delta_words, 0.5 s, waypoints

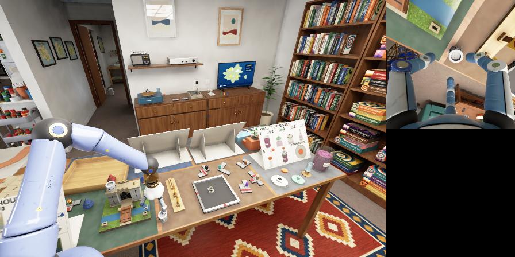R -188 694 511, 0 100 -1, 95 0 32, 68, tips 0 -42 146, 36 21 147, -36 21 147. Base. Camera 801, -1 47 88, 100 2 0

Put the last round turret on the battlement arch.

R right 16 down 38 near 5 ccw 13 open 1t500500500i500500500m500500500 B500500500
